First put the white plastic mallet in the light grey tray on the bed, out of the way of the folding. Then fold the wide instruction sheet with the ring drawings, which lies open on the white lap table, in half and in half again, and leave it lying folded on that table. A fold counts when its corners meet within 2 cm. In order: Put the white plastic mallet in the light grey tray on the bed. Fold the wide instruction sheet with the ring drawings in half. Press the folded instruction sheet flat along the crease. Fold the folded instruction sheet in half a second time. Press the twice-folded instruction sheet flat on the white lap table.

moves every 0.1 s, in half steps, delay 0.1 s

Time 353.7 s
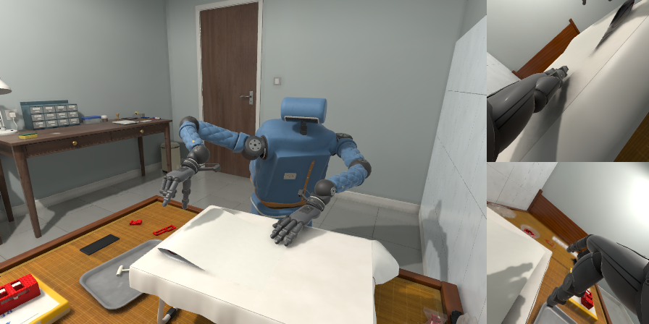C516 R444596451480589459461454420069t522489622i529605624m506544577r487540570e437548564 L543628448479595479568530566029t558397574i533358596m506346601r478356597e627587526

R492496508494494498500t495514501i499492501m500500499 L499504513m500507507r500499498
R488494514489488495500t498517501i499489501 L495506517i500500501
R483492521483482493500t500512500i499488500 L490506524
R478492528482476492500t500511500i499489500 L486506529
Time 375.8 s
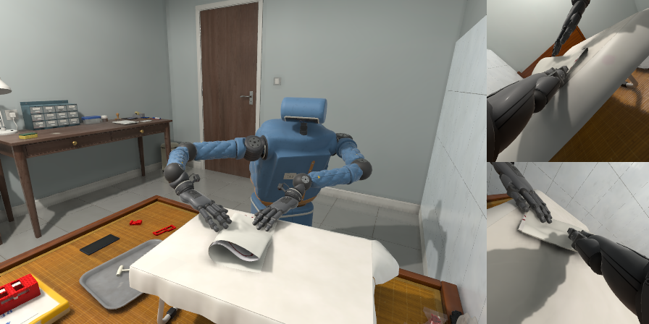C516 R471618450519597484574476437028t558603574i533642597m506653601r479641601e436576547 L528629468477594474563534570029t558397574i533357596m506347601r478356597e628587526

R491558505
R496548505r500499500 Lr500501501
R500536504r500499500
Ri500499502m500498503r500502497
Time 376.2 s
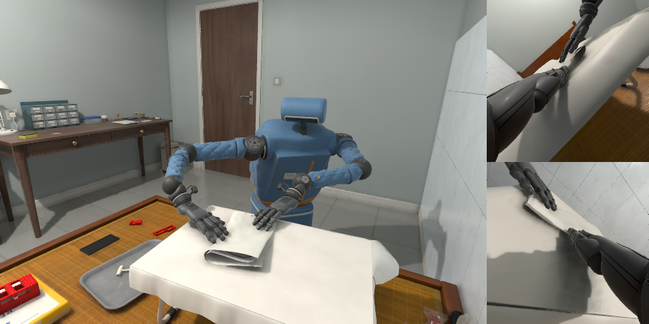C516 R469628449520596482573473437029t558603574i533644595m506655599r478643599e436577546 L528629468478594475563534570029t558397574i533357596m506347601r478356596e627587526

R502518505r500502497 Lr500501502
R502516505i500497503m500496505r500501497 Lm500510510
Ri500497504r500500498
R502514505508500506500i499496505m500494506r500497501
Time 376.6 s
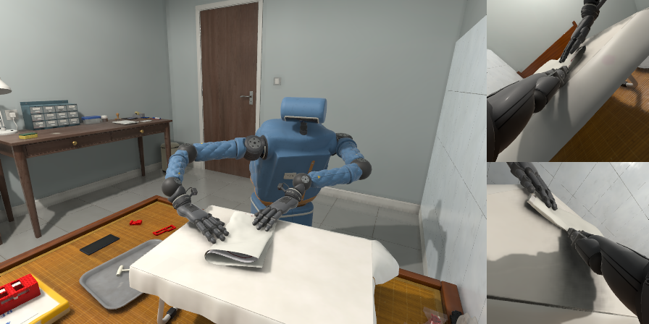C516 R469629449521596480573471438031t558603574i534645594m506656598r478645596e436577547 L528629468478594475563534570029t558397574i533357596m506347601r478356597e627587526

Ri499495505m500494507r500500498
Ri499496504m500493508r500499498 Li500501501m500511510
Ri499495505m500493509r500499499
Ri499494506m500492509
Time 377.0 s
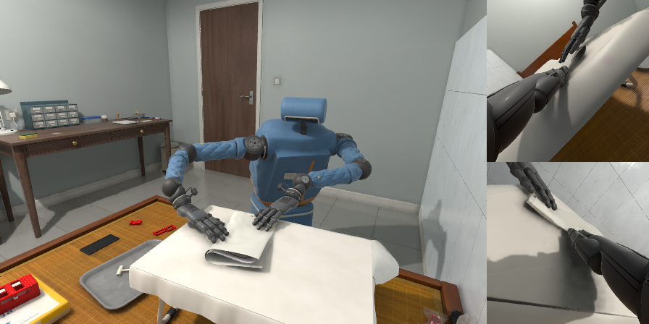C516 R469629449521596481573471438031t558603574i534645593m506656598r478645594e436578546 L528629468478594475563534570029t558397574i533357596m506347601r478356597e627587526

Ri499494507m500491510r500501499 Lm500511511r500501501
R501502507i499494507m500491510
R500478506i499494507m500490511r500501500
R500454500r500501501
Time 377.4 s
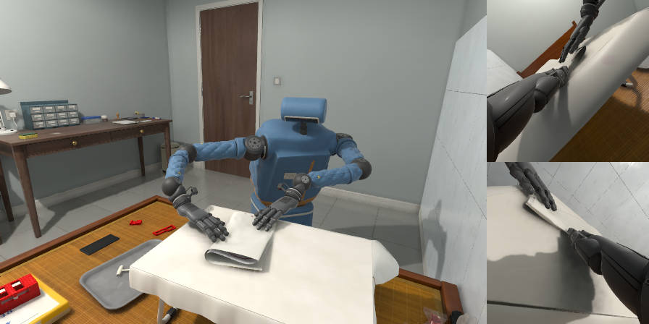C516 R469628449521596482573472437028t558603574i533642596m506654601r478646593e436577546 L528629468478594475563534570028t558397574i533357596m506347601r478356597e627587526

R498436488m500493507r500500502 Li500501501
R496438468i500502498m500497502r500498504
R492458440i500504496m500505495 Lm500511511
R490486429m500507493 Lm500511511
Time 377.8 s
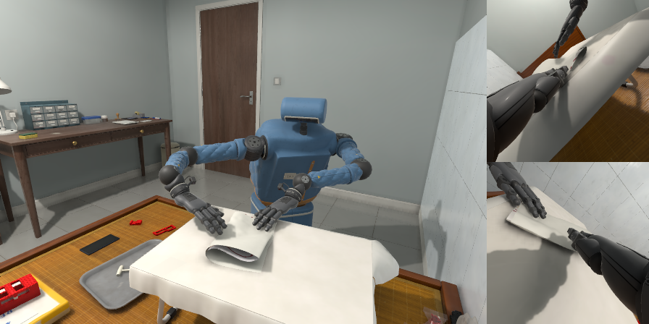C516 R468616444519597484573475437023t558603574i533639600m506645609r478646595e437580543 L528629468478594475563534570028t558397574i533358597m506347601r478356597e627587526

R491514442m500506494
R491534464i500501499
R492554488 Lm500511511
R496558500 Lr500500501
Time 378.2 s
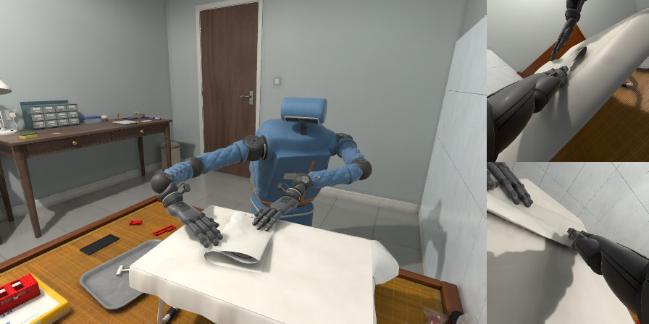C516 R465623433519597484574476437028t558603574i533642597m506653602r478645597e446589528 L528629468477594474563534570028t558397574i533358597m506347601r478356597e628587526

R498548504
R501532503
R501522503 Li500500501
R503506503m500496505r500498502 Lm500511512
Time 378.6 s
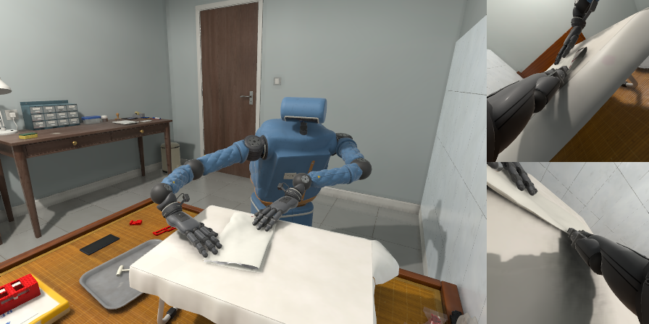C516 R465629432520596482573473437031t558603574i534645594m506656597r478646595e446591529 L528629468478594475563534570028t558397574i533358597m506347601r478355597e627587526

R503480503i500497504m500495506r500497503
R503450503m500495506r500497503 Lr500501500
R500424504i500498502m500496505r500498502 Li500501500m500511511
R488418513i500499500m500499501r500500501 Lr500500499
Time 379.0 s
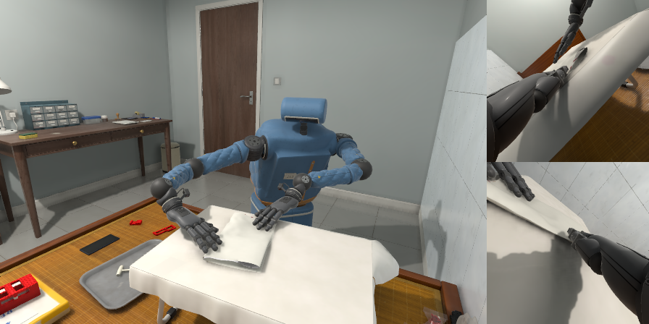C516 R465622433519597484573475437027t558603574i533642597m506652603r478643598e446589528 L528629468477594474563535570028t558397574i533357597m506347602r478356598e628587526

R469424524i500501499m500501499r500501499 Lm500510510r500501500
R452434532m500502498 Li500501500m500509509r500500499
R445440538r500502498 Li500500499r500500499
R445446540r500502497 Lm500509508r500500498
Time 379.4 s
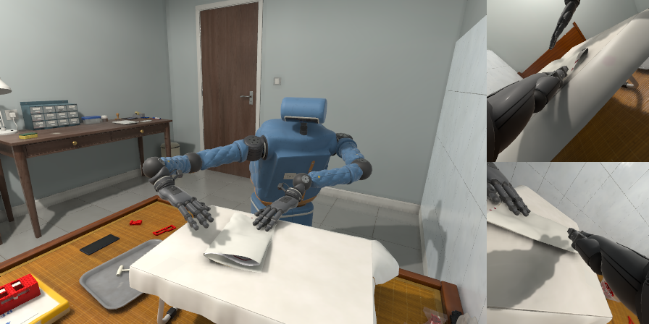C516 R457606438518597484573476437028t558603574i533643596m506653602r478642600e444583530 L528628468477594474563535570027t558397574i533359599m506348603r478358600e628587526

R451454536 Li500500498m500509507r500499497
R466468525 Li500499497m500508507r500499496
R486484514 Li500499496
Li500498494m500508507r500497492
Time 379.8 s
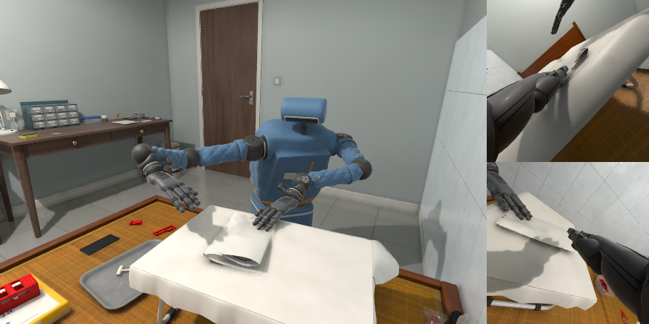C516 R447598444518597484573476437028t558603574i533643596m506653602r478642600e442579533 L528629468477594474563534570027t558397574i533358597m506348602r478357597e628587526

Li500497494m500508508
Li500500501r500499500
Li500501503r500501504
Li500502504
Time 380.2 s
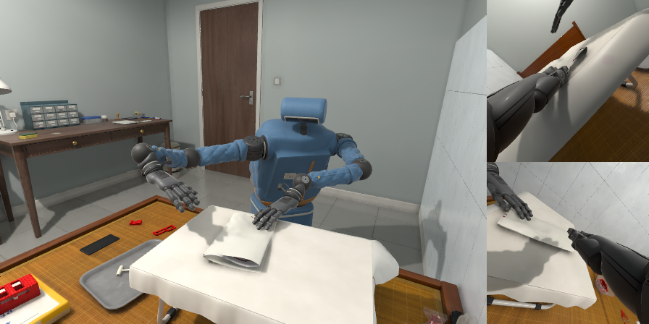C516 R447598445518597484574476437028t558603574i533643596m506653602r478642600e442579533 L528629468477594475563534570029t558397574i533357594m506347601r478354593e628587526

R504498502 Li500501503r500502504
Li500500501r500501502
R502498501 Lm500509510
R502498501
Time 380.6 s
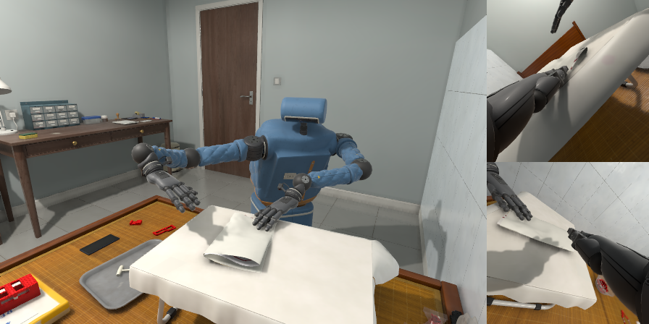C516 R448598444518597484574476437028t558603574i533643596m506653602r478642600e442579533 L528629468477594474563534570028t558397574i533357596m506347601r478356597e628587526

hold
hold
L503502503
L503496503
L503486503
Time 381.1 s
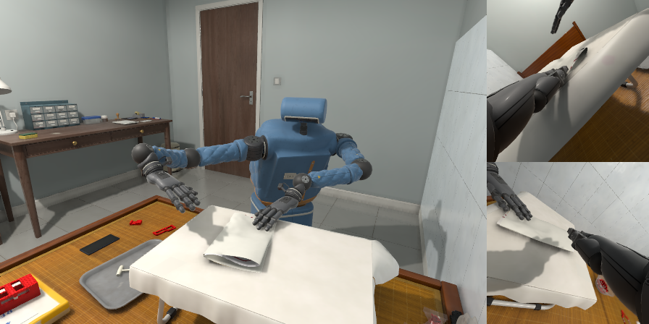C516 R448598444518597484574476437028t558603574i533643596m506653602r478642600e442579533 L528629468477594474563534570028t558397574i533357596m506348602r478356597e628587526

L503478503
L501472503m500505505
L501468503m500501501
L501466503m500496496e496478498
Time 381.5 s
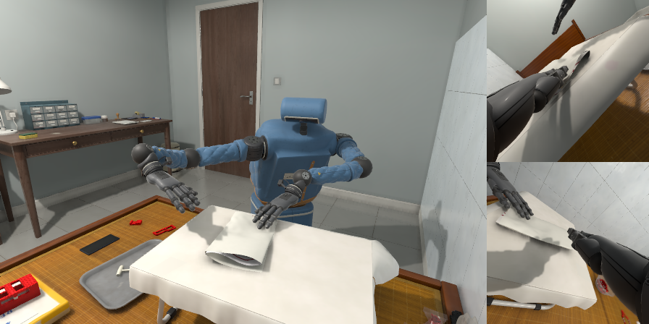C516 R448598444518597484574476437028t558603574i533643596m506653602r478642600e442579533 L528624468479595477563531571024t558397574i533357596m506355610r478356597e627583526

L501468503m500493493e496478498
L501470503m500494493
L501470503
L501476503
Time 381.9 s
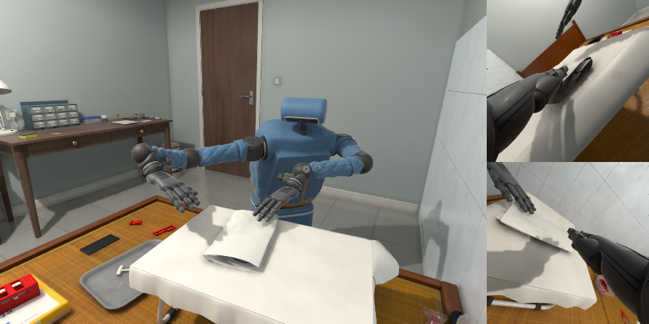C516 R448598444518597484574476437028t558603574i533643596m506653602r478642600e442579533 L528618468479595477563531571027t558397574i533357596m506349603r478356597e627579526

L503482503m500499499
hold
hold
hold
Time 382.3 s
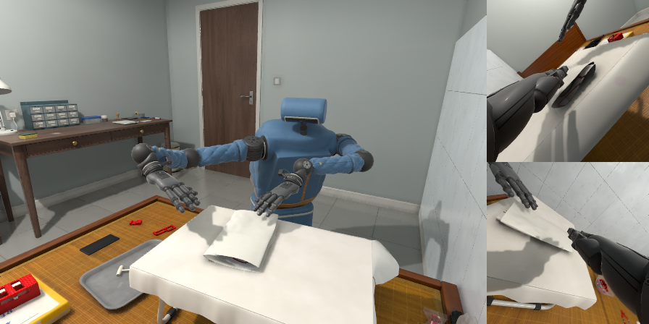C516 R448598444518597484574476437028t558603574i533643596m506653602r478642600e442579533 L529615468479595477564531571028t558397574i533357596m506347601r478356597e628577525

R518506520500498500500 L514498497500510500500
R535514540500494500500 L527498492501522498500
R548520557500492500500 L537496489501530498500
R556524564500490500500 L542496487501536498500
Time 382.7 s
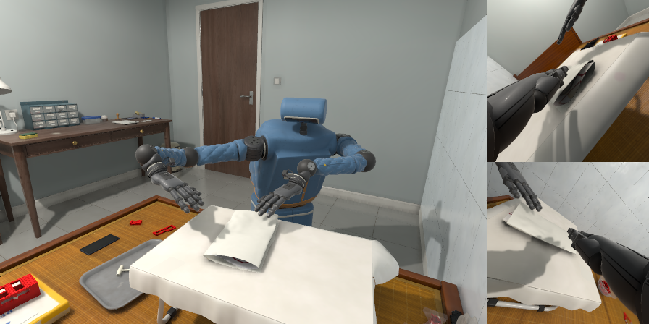C516 R451600448518597485575476438028t558603574i533643596m506653602r478642600e439578540 L531615467478595479569530565028t558397574i533357596m506347601r478356597e630577525

R559528567500488500500 L545496486503538499500
R559528567499490497500e485466557 L545496484503538499500e511522505
R557528567499490497500 L545500486501538498500e499512502
R556526564500490500500 L541502489500536500500e489508500
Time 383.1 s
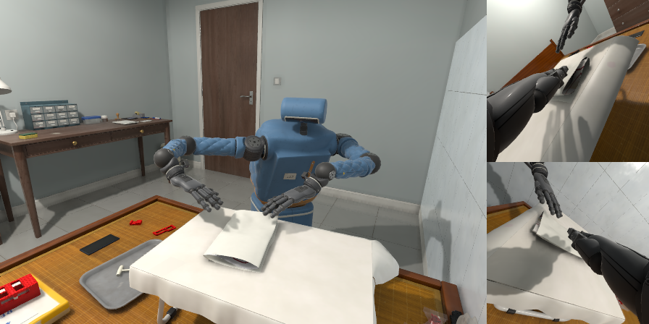C516 R466607464520597486580476445028t558603574i533643596m506653602r478642600e433567559 L542615463475596488587528541028t558397574i533357596m506347601r478356597e636580525

R549532559502490501500 L531518493500528500500e485514500
R539538548500492500500 L521536496500518500500e482520501
R523548529 L512550498501510498500e481528503
R507556514501498498500 L506556502e485534505
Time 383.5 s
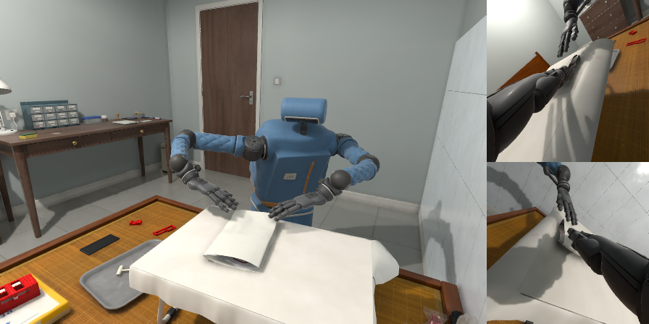C516 R475615474520597487583476450028t558603574i533643596m506653602r478642600e433564565 L548620461473596493593528525028t558397574i533357596m506347601r478356597e634582525

R500556504 L500548504
R499548502 L501532503
R499538502 L502520505
R501534503r500501498 Lm500504504
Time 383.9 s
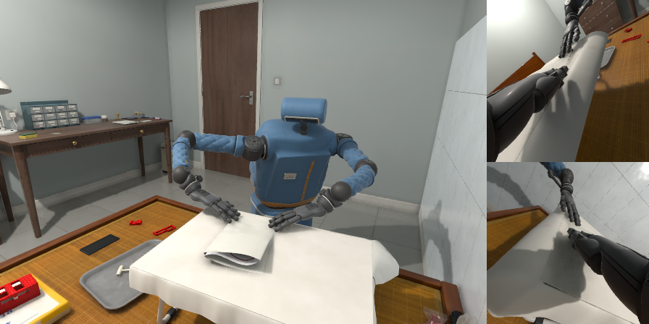C516 R476626476522597487583475450028t558603574i533643596m506653601r478644598e432565564 L548629461472596493593529523031t558397574i534356594m506344598r478355596e633588526

R501528503r500501498 L503512503i500503504m500505506
R501516503i500497503m500496505r500501498 Lm500506507
R501492503m500494506r500500499 L503510503i499504505m500507508r500503503
R501466503i499496504m500494507r500500499 L503508503i499505506m500507509r500503504
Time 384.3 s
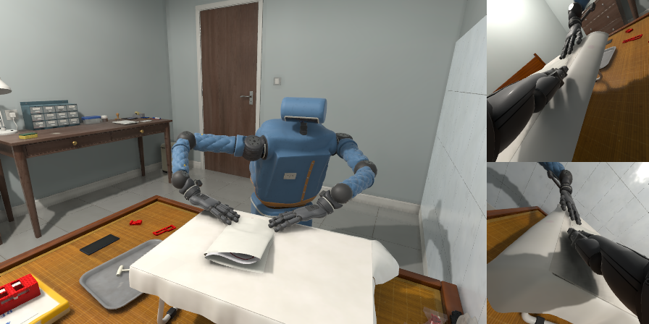C516 R476629475524596484582471451031t558603574i534645594m506657597r478646595e432566564 L548629461470595493592531523031t558397574i534355593m506343596r478354595e633589526

R498440504i500497503m500494506r500500497 L503498503i499506506m500508510r500504504
R494422504i500499501r500501497 L503484503501500492500i499506506m500509511r500504504
R474422505501502503500i500501499m500501499r500501499 L503470503i499505505
R451430504501506503500m500503497r500499502e499496513 L502458505m500507507r500500501
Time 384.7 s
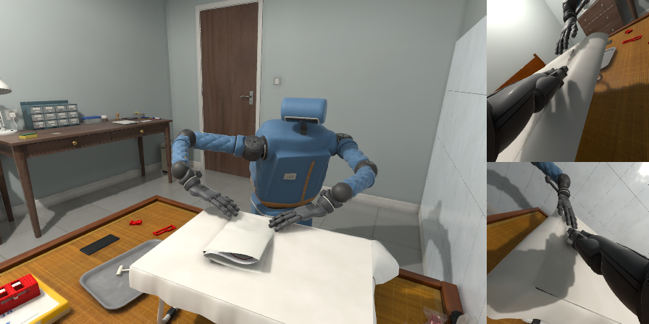C516 R475618476522597487583475450026t558603574i533641598m506650604r478645595e433563565 L548628461471595493593530523028t558397574i533359597m506347601r478357598e634588526

R432436502500508500500 L500450506i500499499m500503503r500498498
R424442501500508500500 L504450506i500497498m500497497
R432452502500508500500 L513452510500496500500i500497497m500494494
R447462502500506500500 L524456514500492500500r500499499e539470501
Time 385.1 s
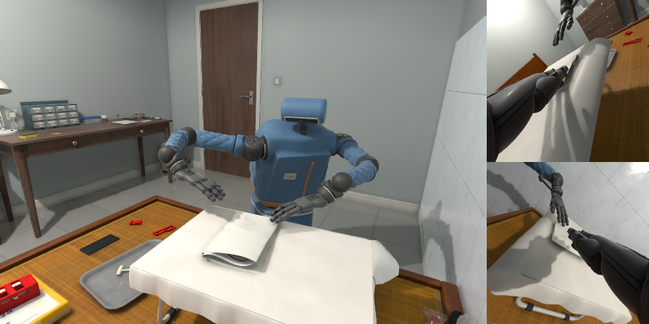C516 R461604476520597486581475446028t558603574i533642596m506652602r478644597e433561569 L548619461473596493593528523025t558397574i533359598m506352607r478357598e634582525

R472476504 L545460527500488500500e567474506
L560464538500486500500
R501498503 L558470537500486500500m500500499
L546478530500488500500
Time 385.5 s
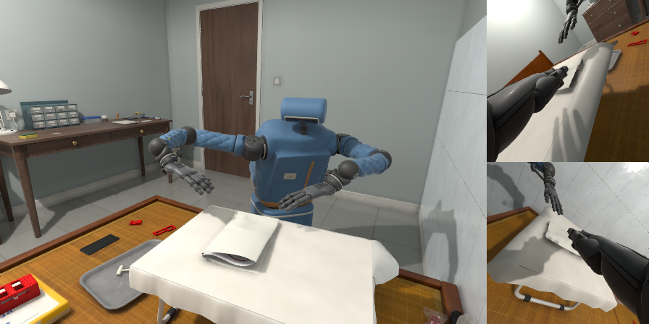C516 R454599476520597486579475444028t558603574i533642596m506652602r478644597e433561570 L557610466474596491591528531028t558397574i533358597m506347602r478356597e650576527

L525486517
hold
R502496501500502500500 L501498503
R501496503
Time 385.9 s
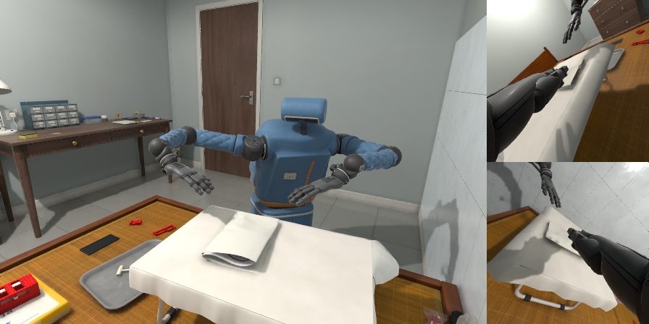C516 R454600476520597486579475444028t558603574i533642596m506652602r478644597e433561569 L564607470474596489589528536028t558397574i533358597m506348601r478356597e658573529

hold
R501496503
L501498503
hold
R499496502 L500498504
hold
